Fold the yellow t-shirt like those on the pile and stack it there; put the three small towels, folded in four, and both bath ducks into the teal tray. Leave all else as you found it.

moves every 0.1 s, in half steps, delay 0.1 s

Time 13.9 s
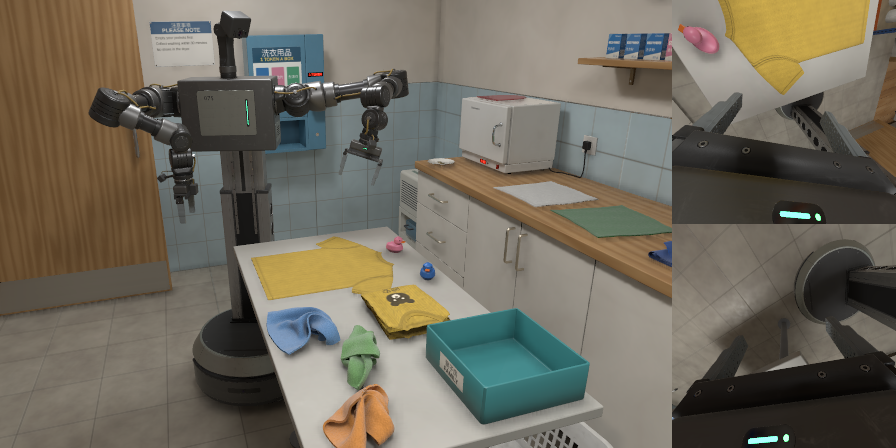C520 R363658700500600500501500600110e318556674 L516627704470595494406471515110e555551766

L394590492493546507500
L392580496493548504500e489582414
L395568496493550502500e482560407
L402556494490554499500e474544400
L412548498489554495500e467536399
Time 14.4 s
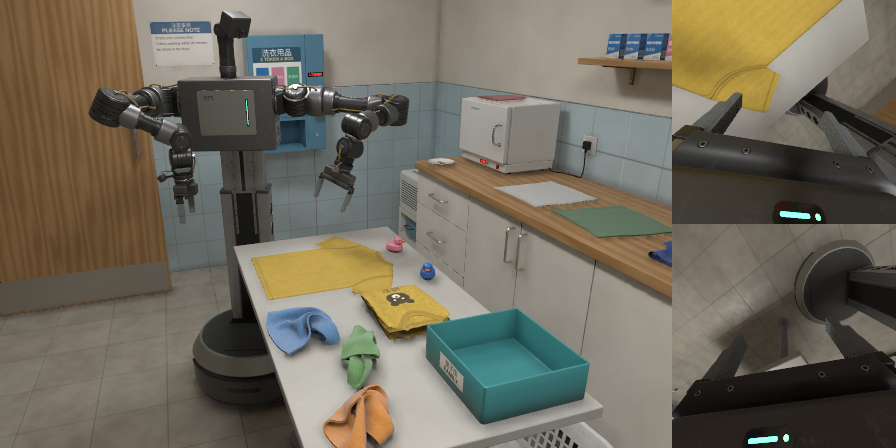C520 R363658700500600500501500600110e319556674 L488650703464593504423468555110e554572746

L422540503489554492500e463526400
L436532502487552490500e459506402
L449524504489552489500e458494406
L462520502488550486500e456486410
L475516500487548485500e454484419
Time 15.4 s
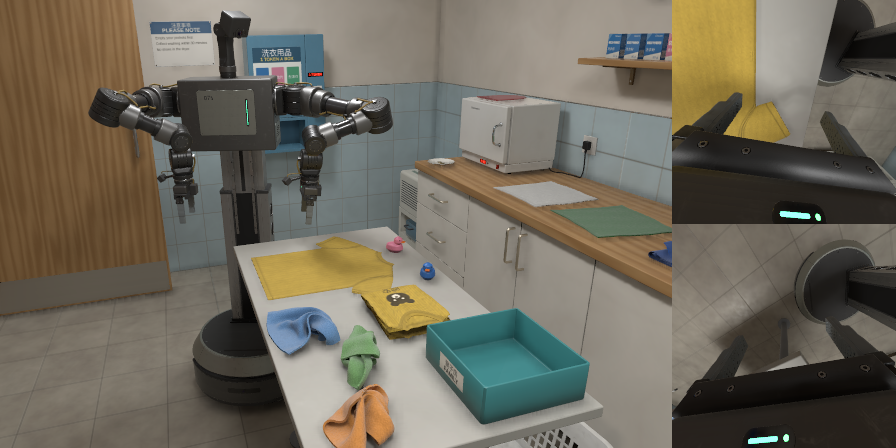C520 R363658700500600500501500600110e319556674 L470661702489599505484493598110e534571705

R500500500 L513498493493522487500e471470466
L511498494494518489500e476480473
L508496494496514490500e481482476
L507498496497510494500e490488487
hold
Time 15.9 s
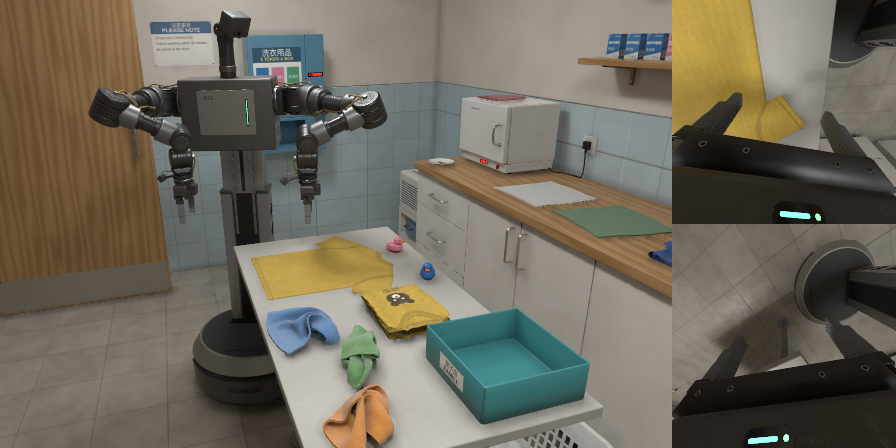C520 R363658700500600500501500600110e318556674 L472661701499600500500500600110e527565698

hold
hold
hold
hold
B500500503
B500500507
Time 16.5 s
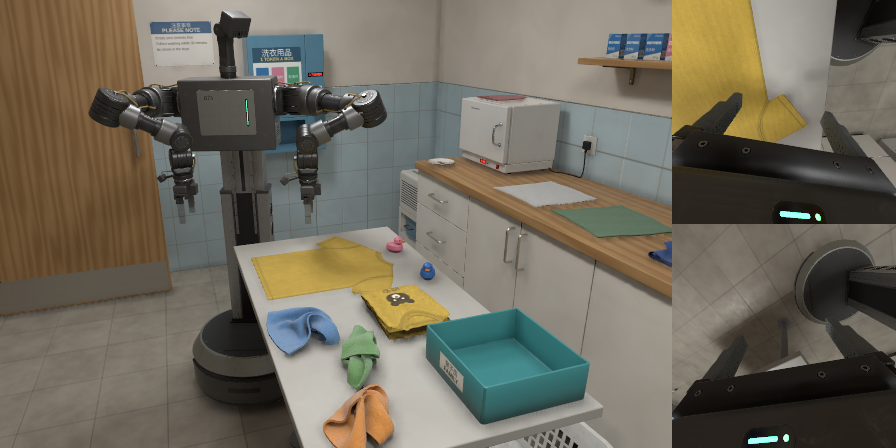C520 R363658700500600500501500600110e318556674 L473661700500600500502500600110e527564697

B501500514
B501500520
L501500501 B501500527
B501500532
B502500538
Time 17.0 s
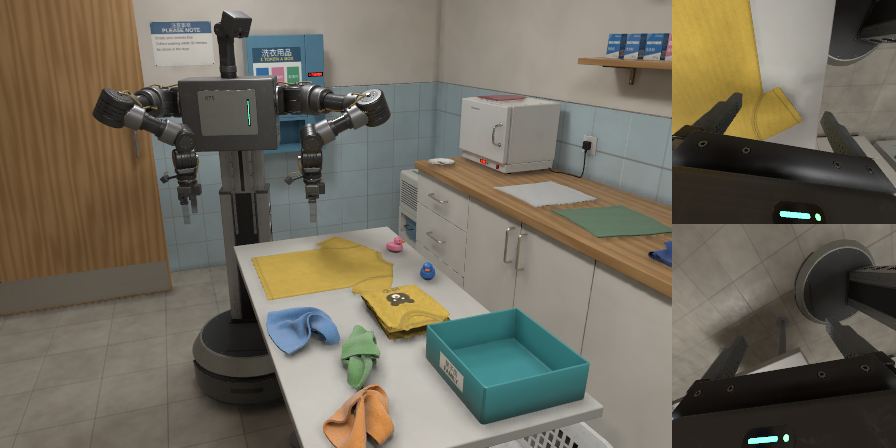C520 R367658697500600500496500600110e325556670 L477661704500600500496500600110e531564704

B502500543
R503500500 B502500548
L501500501 B502500554
B503500558
B503500563
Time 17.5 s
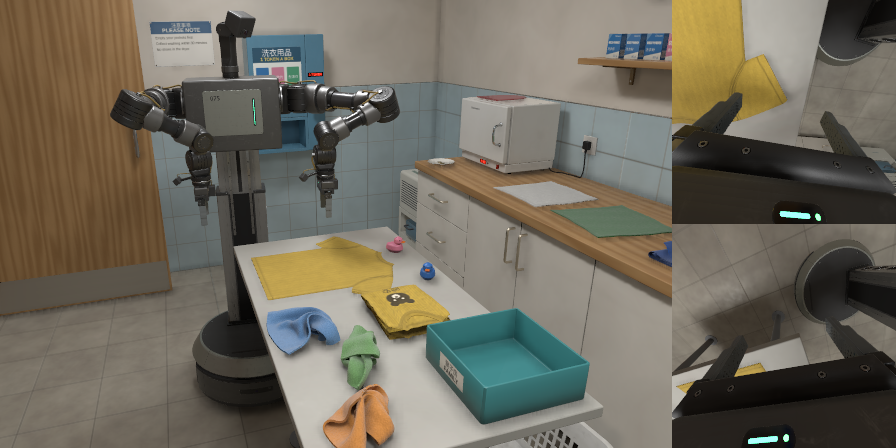C520 R382659693500600500480500598110e344556659 L489661718500600500480500598110e543564726

B503500567
B503500571
B504500574
B504500578
B504500581
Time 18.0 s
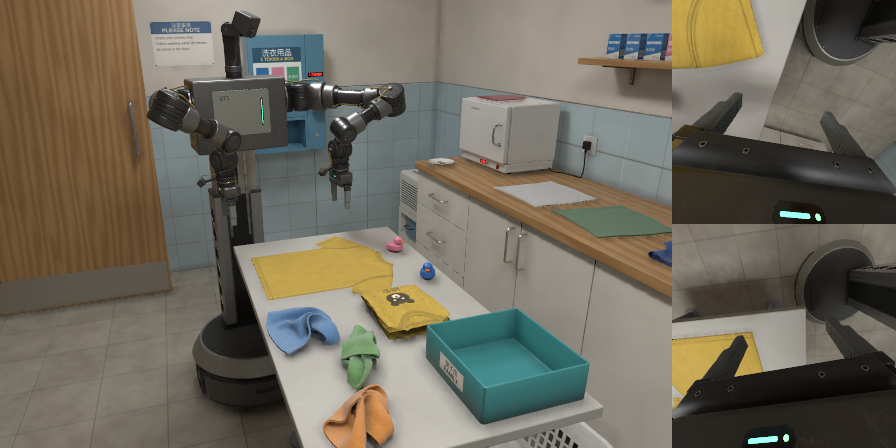C520 R405659691500600500456500590110e377556648 L503661741500600500457500590110e553564762

B503500582
B504500585
L499498501 B504500587
B504500588
B504500590
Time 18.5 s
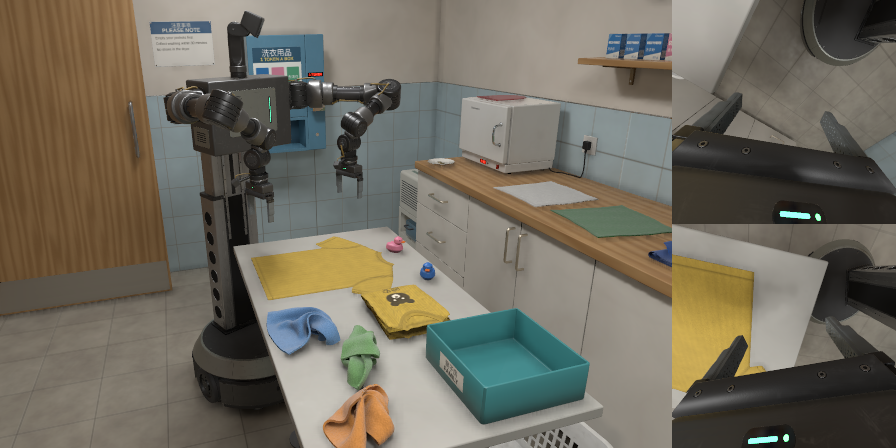C520 R430658695500600500434500575110e419556646 L511661769500600500434500575110e553564808

B504500590
B504500590
B504500589
B504500588
R500500500 B504500587
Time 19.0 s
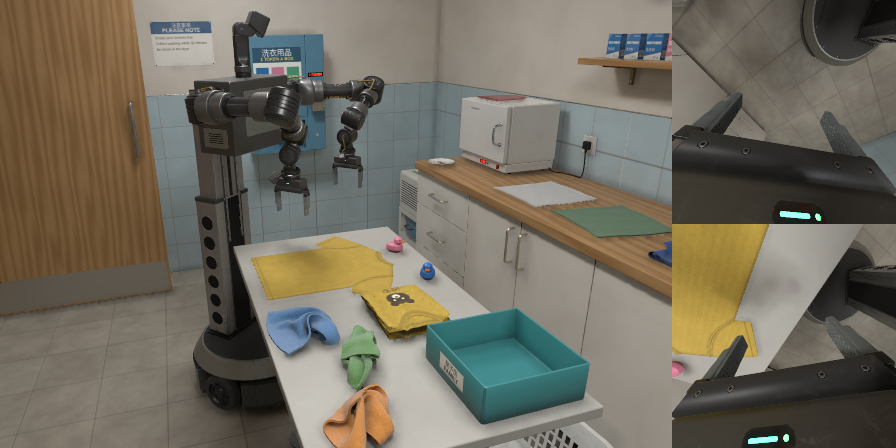C520 R460658710500600500412500547110e462556659 L509661808500600500412500547110e537564855

B504500586
B504500584
B504500582
B504500577
B504500576
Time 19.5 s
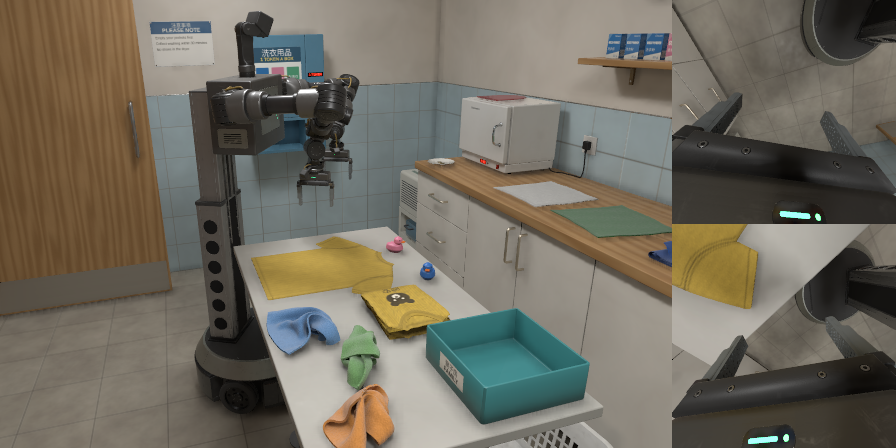C520 R480659731500600500402500518110e497556683 L497661839500600500402500518110e509564892

B504500571
B503500568
B503500563
B503500558
B503500553
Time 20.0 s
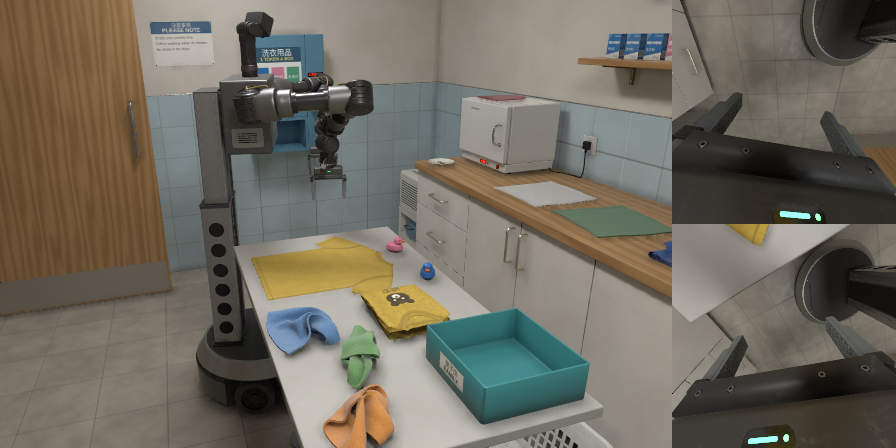C520 R491659752500600500400500493110e520556710 L480661862500600500400500493110e478564916

R500500497 B502500548
B502500543
B502500537
L501500499 B502500532
B501500525
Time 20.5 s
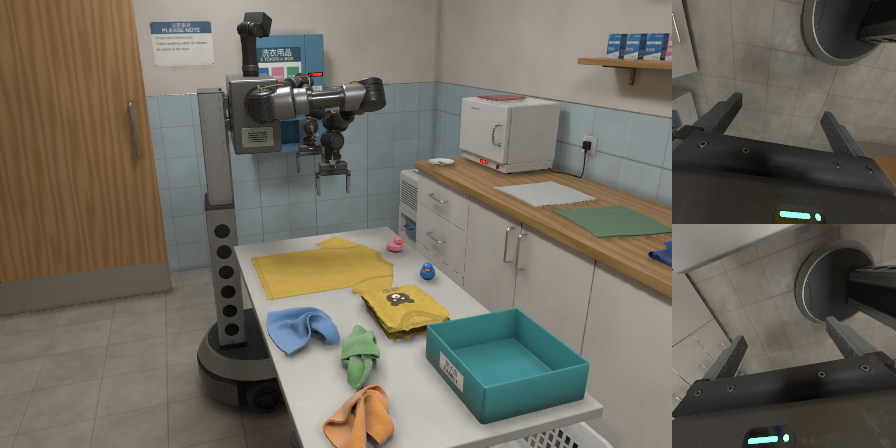C520 R495658767500600500403500476110e531556731 L466661873500600500403500476110e455564927

B501500520
R500500497 B501500514
L501498499 B500500508
B503500502
B512500500
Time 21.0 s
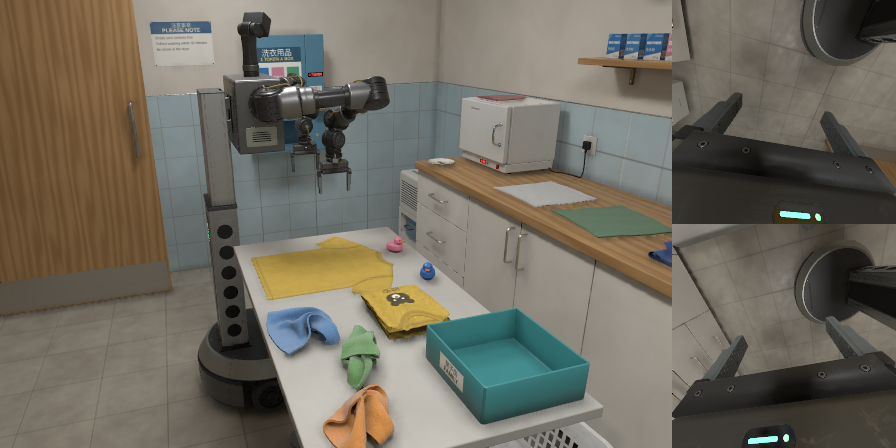C520 R496658773500600500405500470110e534556739 L460661877500600500405500470110e445564930

L501500499 B525500499
R507502501 B538500501
B550500502
B558500502
B562500501
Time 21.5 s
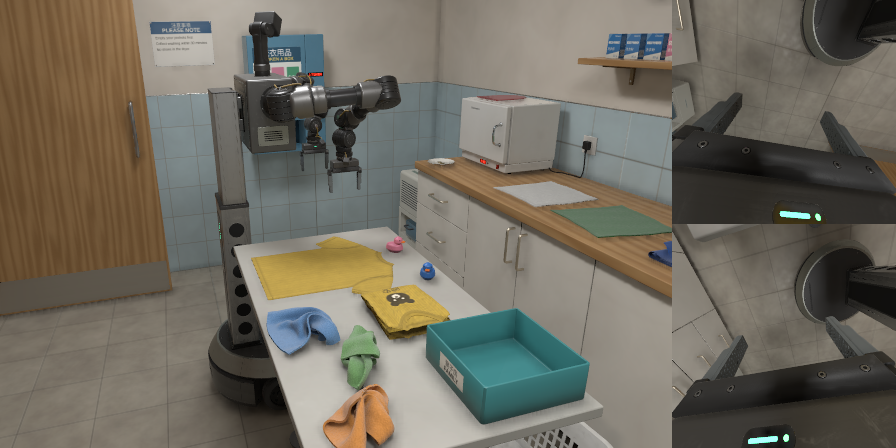C520 R510658777501600500405500470110e548556744 L474661881500600500405500470110e460564934

B564500501
B561500501
B554500500
B544500500
B532500500
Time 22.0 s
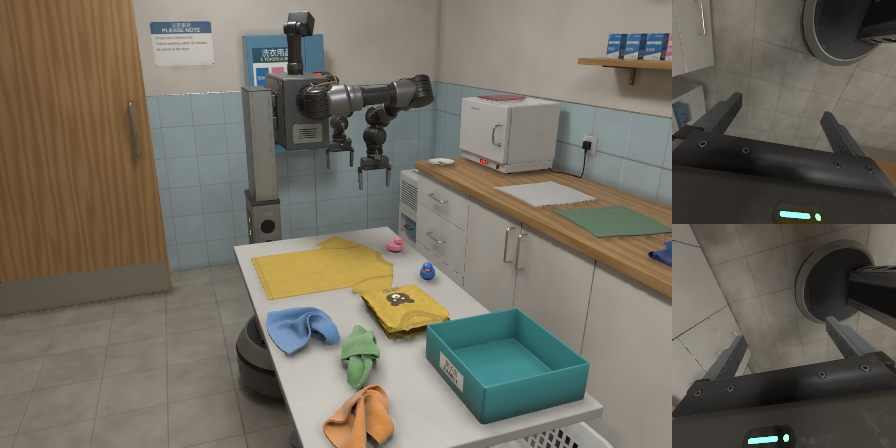C520 R541659787500600500405500469110e578556753 L505661891500600500405500470110e490564943

B518500500
B505500499
B500500494
B500500487
B502500480
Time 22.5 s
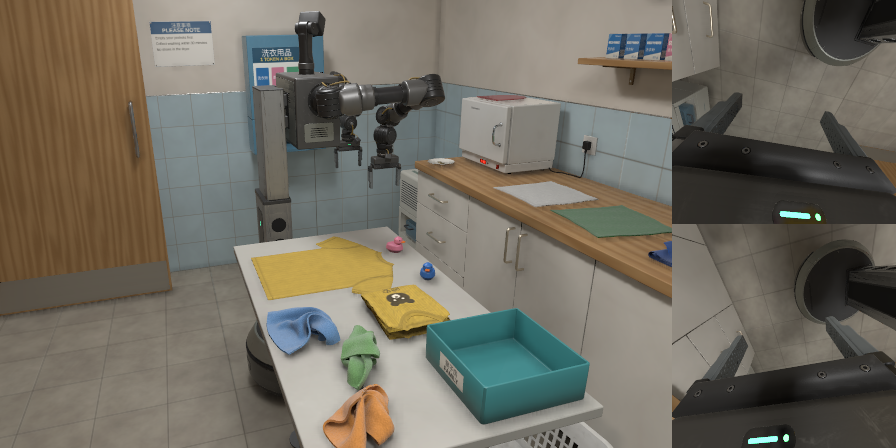C520 R548658790500600500405500470110e587556756 L513661894500600500405500470110e498564946

B503500474
R504502499 B504500468
L501500499 B504500463
B505500458
B505500452
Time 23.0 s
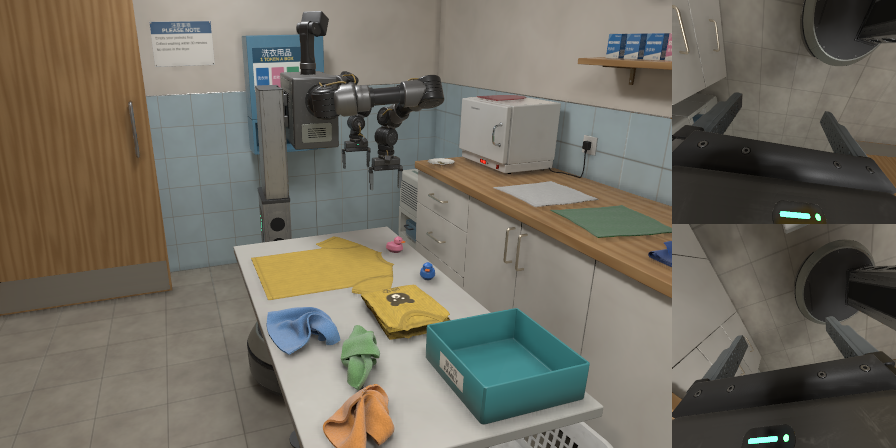C520 R549659781500600500402500479110e584556744 L524661888500600500402500479110e515564942

B506500447
B507500441
R500500497 B508500438
B508500433
L500498497 B508500429
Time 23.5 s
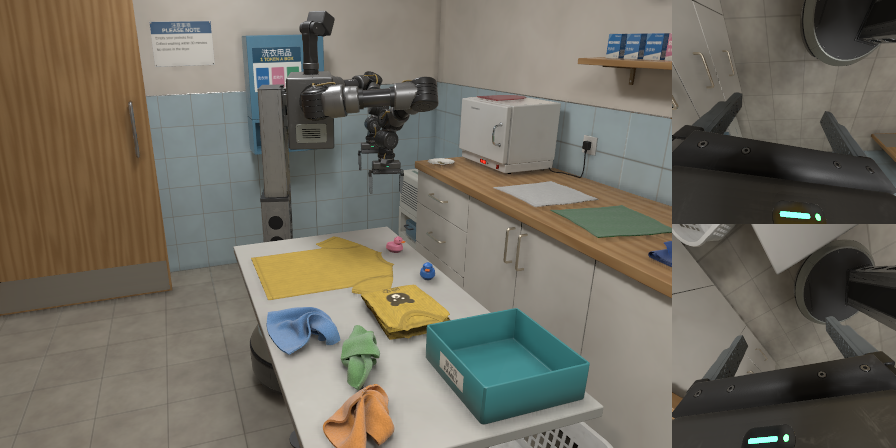C520 R548658764500600500400500499110e575556720 L544661874500600500400500499110e546564928

B508499425
B509499421
B509499420
B510499417
B510499414
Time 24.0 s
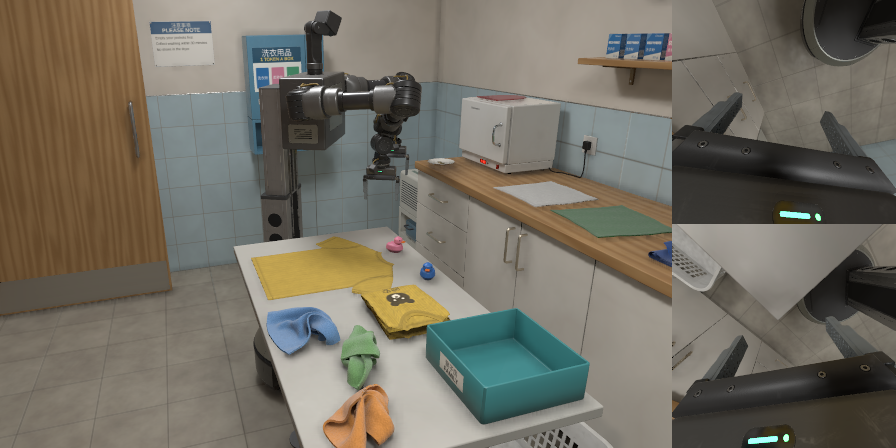C520 R540658741500600500403500526110e554556692 L567661848500600500403500526110e583564900

B510499413
B510499413
B510499412
B510499412
R499500499500502500500 B510499412
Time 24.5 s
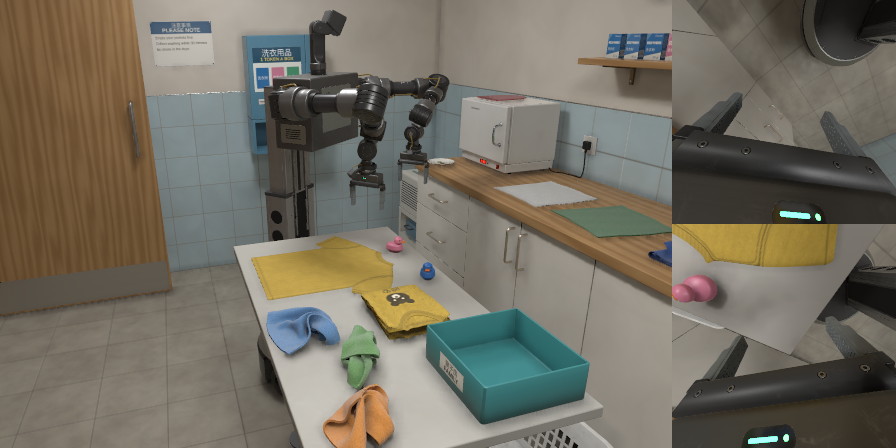C520 R525658719500600500416500555110e523556668 L583661812500600500416500555110e615564856

B511499412
B510499413
B510499416
B510499417
B509499419
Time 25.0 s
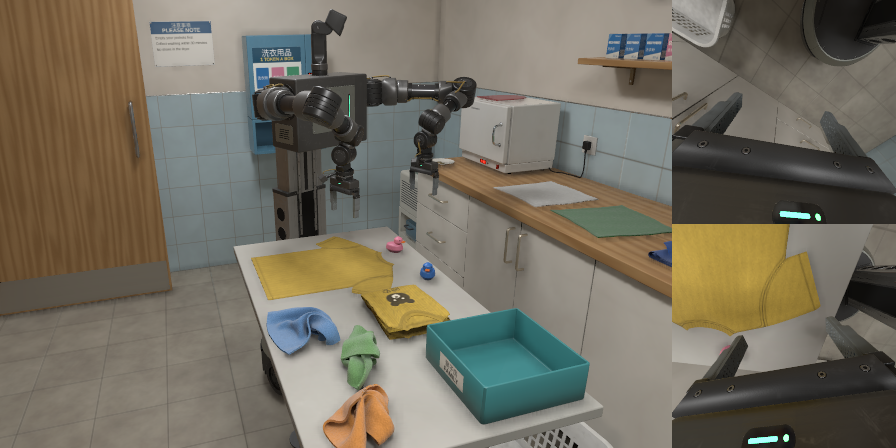C520 R503659702500600500438500579110e484556654 L588661772500600500438500578110e632564804

B508499422
B508499426
B509499429
R501500501 B508499432
B507499437
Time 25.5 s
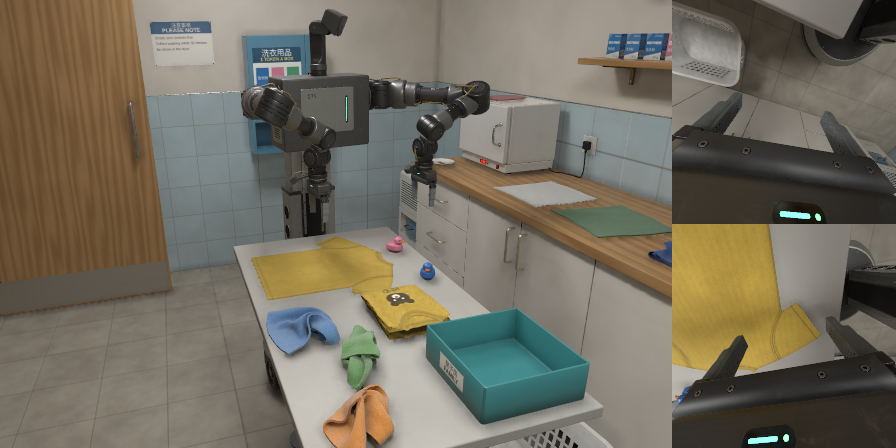C520 R480658694500600500463500593110e449556653 L581661737500600500462500593110e632564756

B506499442
L500500503 B506499448
B506499453
R501498501500498500500 B505499457
B504499464
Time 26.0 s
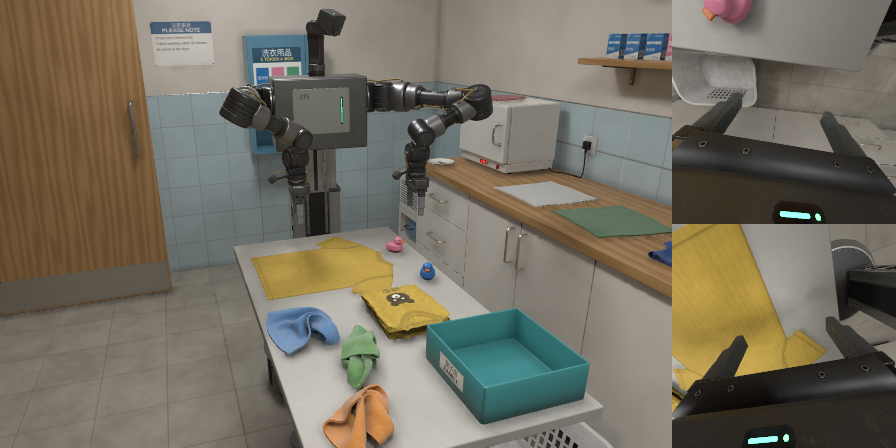C520 R462658692500600500483500599110e424556658 L570661714500600500482500598110e624564721

B503499469
B503499475
R501500501 B502499481
L501500501 B501499487
L501500501
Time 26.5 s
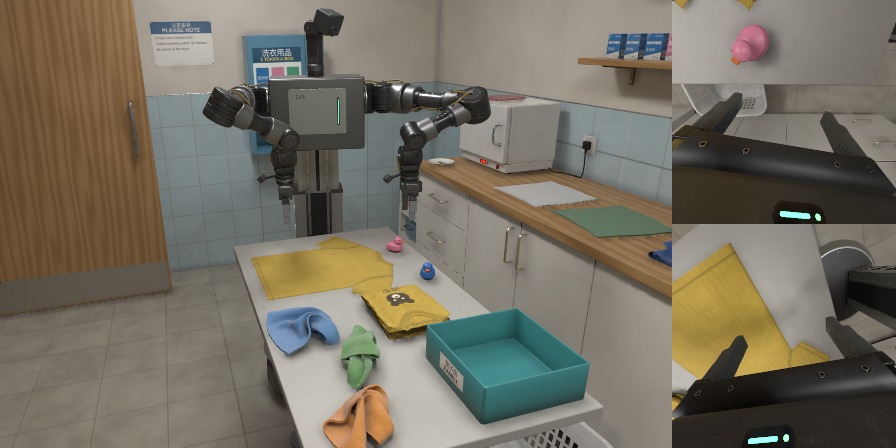C520 R453658693500600500493500600110e411556663 L562661703500600500493500600110e617564704

hold
hold
hold
hold
R490502493500498500496 L485500504500498500496 B500500500
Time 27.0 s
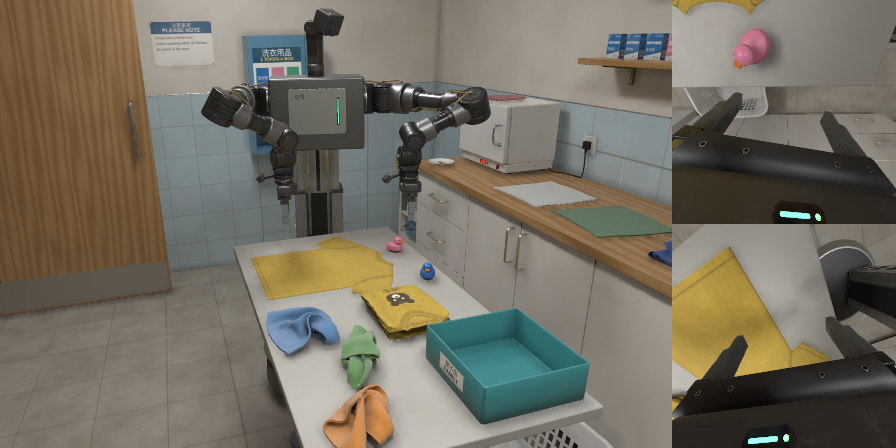C520 R452658693500600500493500600110e410556664 L562661702500600500494500600110e616564703

R483504486500496500490 L468502510500498500491
R476508482500496500500 L451502513500496500500
R473510479500496500488 L444504515500496500493
R470514476500494500500 L438506515500494500500
R470514474500492500492 L435508518500494500493
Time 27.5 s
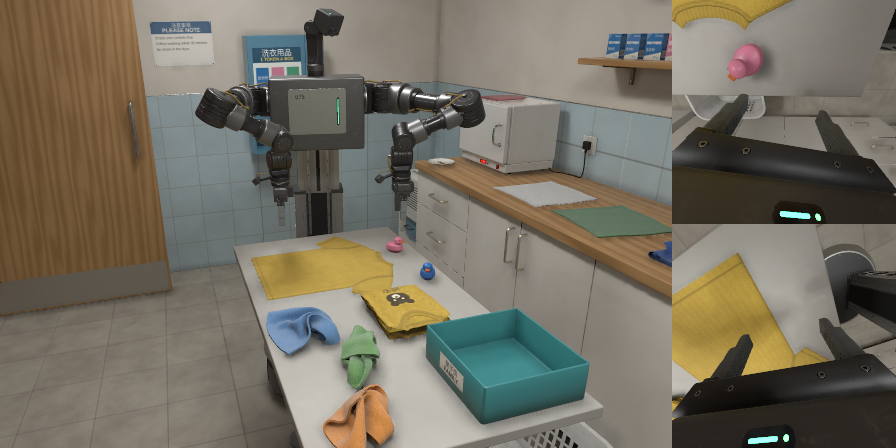C520 R448660690500600500491500600092e404557664 L554662704500600500491500600094e608566695

R468518472500492500500 L432512518500494500500
R467520474500492500491 L428514519500494500492
R467522474500492500500 L424516518500492500500e392520442
R467524474499492499491 L422518520500492500492e385524449
R468526472499492499500 L424520518500492500500e389526459
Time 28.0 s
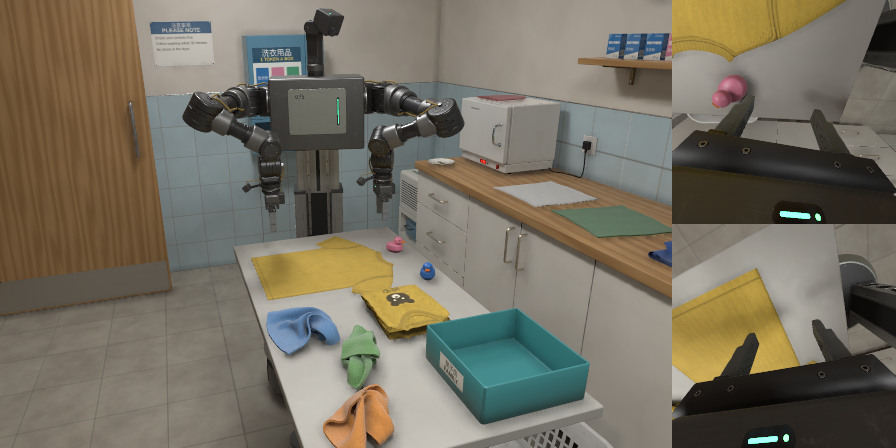C520 R441664683500600500484500599075e394560666 L538665709500600500486500599079e585571681

R470528474500492500492 L424522518500492500493e392530468
R473526474500492500500e465524510 L427524515500492500500e398528476
R474528478500492500495e462536513 L430526515500494500493e405528483
R476530479500494500500e465538513 L430530515500494500500
R477532481500494500495e473528510 L431532514500492500494
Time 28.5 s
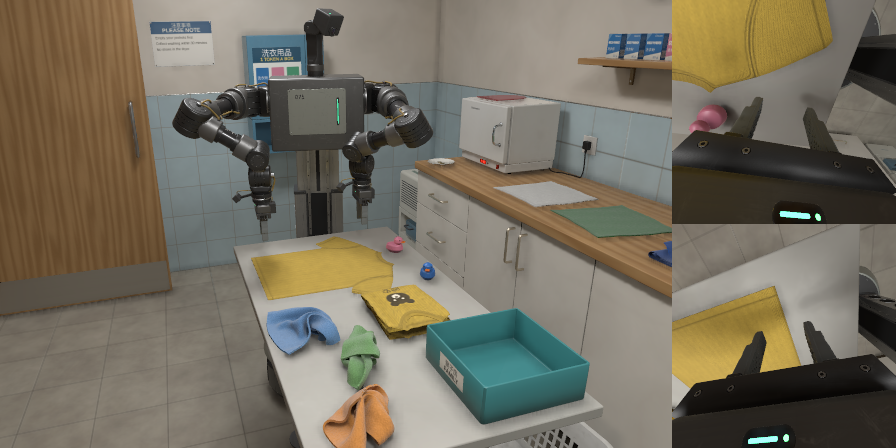C520 R434671677500600500477500597053e384566669 L519670713500600500479500598057e559578674

R480532480499494499500 L437534514501492501500
R481532482497494500496 L442534511501494501495
R486534486500496500500 L448534511500494500500
R487532487500496500500 L451534508500494500496
R487528490500496500500 L458530506499494501500
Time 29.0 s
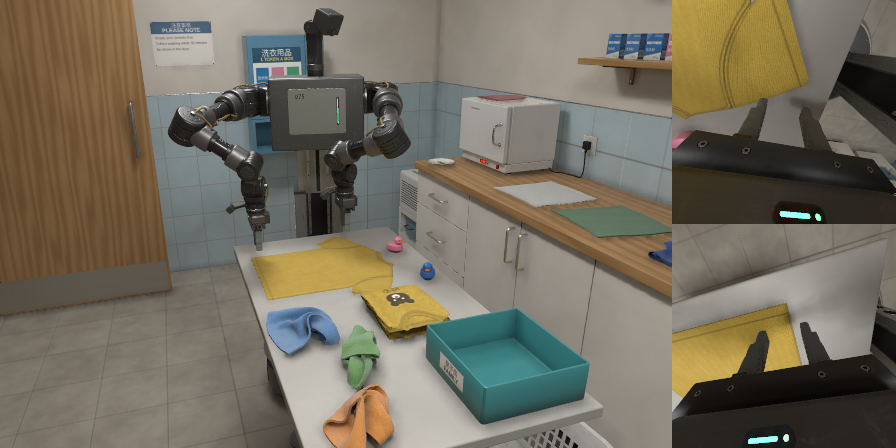C520 R429679673500600500473500596044e380572671 L504678716500600500473500596046e542586674

R489524492 L465526505
R494514494 L479516505
R499506499500498500497
L500500500500500500500
R501498501500500500500
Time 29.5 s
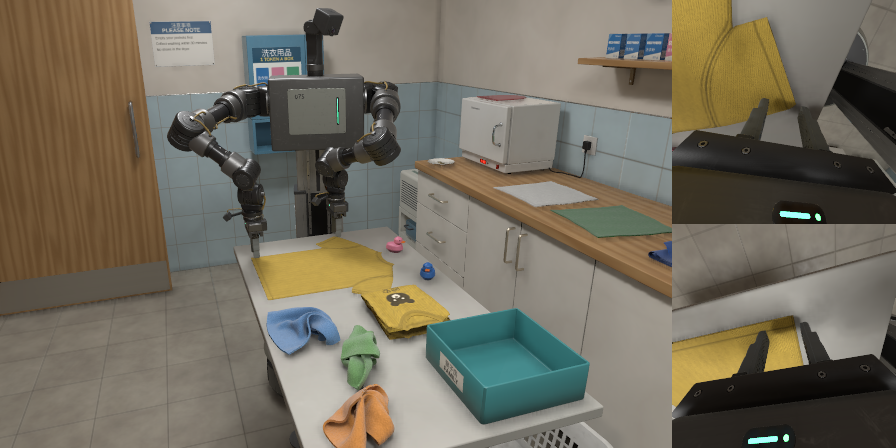C520 R427684671500600500471500596044e379576672 L497684717500600500471500596042e536592676

hold
hold
R500500500
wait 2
R500504500 L500504500
R501510501e496518504 L500510500
R503514500e494524506 L500514500
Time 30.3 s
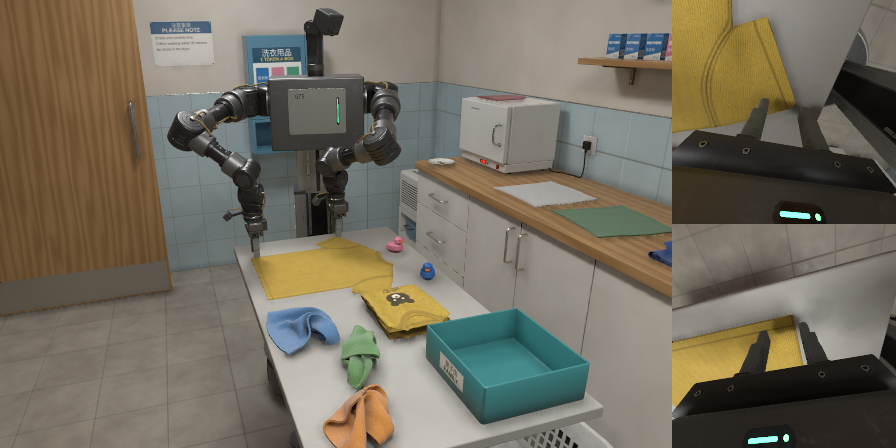C520 R427684671500600500471500596041e379576672 L497684717500600500471500596042e536592676

R501516499e494524506 L500516500
R501516499e499520504 L500516500
R501518499e501514501 L500518500
R500516500e504512501 L500514500
R500512500 L500512500
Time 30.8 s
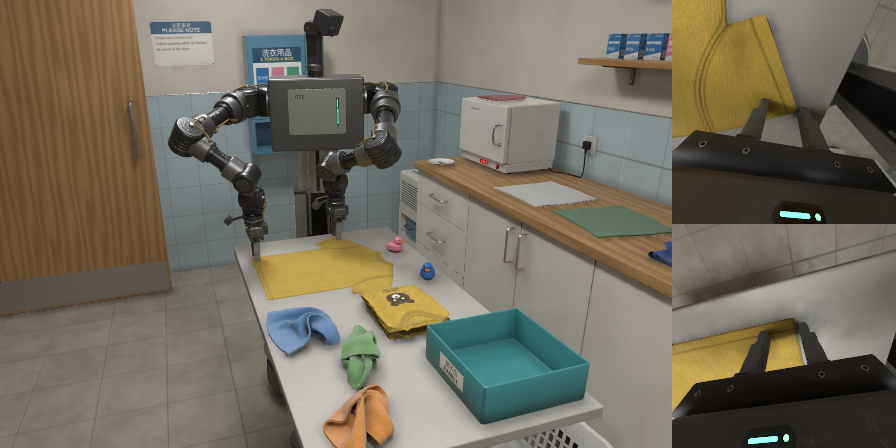C520 R427687671500600500471500596041e378581673 L497687717500600500471500596042e537595677

R501512501 L500510500
hold
hold
R501508499503500500495 L501508499503500500495
R501508496503500500490 L501506496503500500489
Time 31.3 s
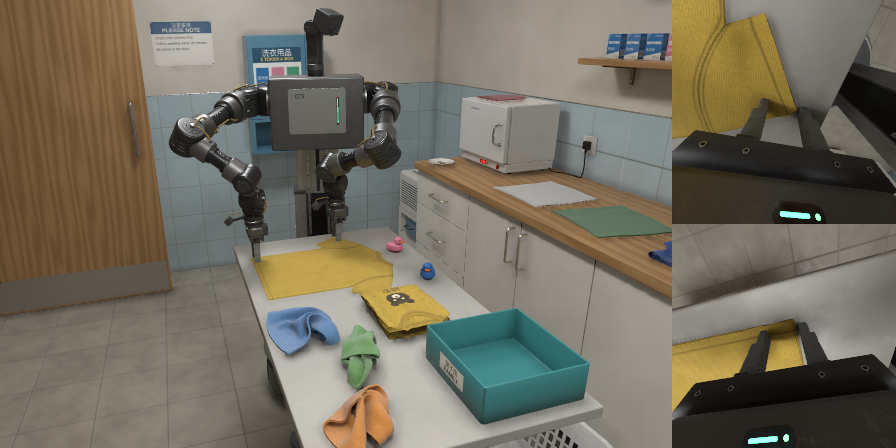C520 R427688671500600499471501596041e378581673 L497688717500600499471501596042e536595678

R501508493 L501506493
R501508496503498500493 L503506491501498501485
R501508493 L501506496
R501508496503500500496 L501506496503500500494
R501508493 L504506493
